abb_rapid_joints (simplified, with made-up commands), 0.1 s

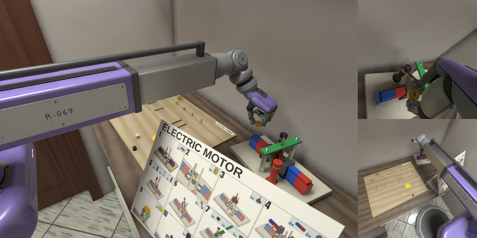R joints -2 87 203 -32 -69 63, 807 -54 160, -1 0 -100, 58 -81 -1, 4, tips 16 29 122, 16 62 122, 7 32 70, -8 29 64, -17 31 57. Torso joints 696. Base. Camera 282 -422 584, 41 72 -57, 86 -51 -3
MoveAbsJ [-2.2,87.2,202.5,-32.4,-68.8,63.4], v10, fine, tool0;
g_MoveTo 3.8;
Set_thumb [15.8,28.5,122.3];
Set_index [15.7,62.2,122.2];
Set_middle [6.8,32.5,70.2];
Set_ring [-7.6,28.7,63.9];
Set_little [-17.2,31.1,56.6];
Set_torso [695.8];
Set_base [0.0,0.0,0.0];

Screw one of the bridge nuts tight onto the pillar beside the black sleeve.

MoveAbsJ [2.4,87.3,245.3,-31.3,-66.0,59.5], v1500, fine, tool0;
g_MoveTo 0.0;
Set_thumb [17.7,44.6,117.2];
Set_index [18.1,50.3,119.3];
Set_middle [6.8,32.0,70.8];
Set_ring [-7.9,29.0,63.0];
Set_little [-16.8,31.2,57.3];
Set_base [-0.1,0.1,0.0];
